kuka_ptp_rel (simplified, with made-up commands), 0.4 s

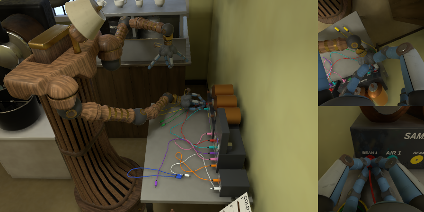R joints -43 55 -72 43 -29 -67 -124, 661 508 46, 94 27 -22, 4 -73 -69, 5, tips 0 -15 177, 10 1 178, 1 11 179, -14 4 179. L joints 106 98 -75 131 106 -96 -27, 380 531 328, 0 0 -100, -58 81 0, 23, tips 0 21 163, 146 0 157, 0 -22 163, -146 0 158. Torso joints 351. Base. Camera 882 -1048 1328, -27 72 -64, 95 32 -5

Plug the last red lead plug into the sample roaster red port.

R: PTP_REL {A1 -0.16, A2 0.09, A3 0.04, A4 -0.31, A5 0.03, A6 0.14, A7 0.06}
R: GRIP(79.1)
R: SET_thumb({thumb_x 0.0, thumb_y -64.5, thumb_z 25.1})
R: SET_index({index_x 81.8, index_y 0.8, index_z 40.8})
R: SET_middle({middle_x -0.6, middle_y 83.8, middle_z 41.9})
R: SET_ring({ring_x -83.7, ring_y -0.5, ring_z 41.1})
L: PTP_REL {A1 0.05, A2 -0.03, A3 -0.01, A4 -0.02, A5 -0.02, A6 0.00, A7 -0.07}
SET_base({forward -0.3, left -0.3, turn_left 0.01})
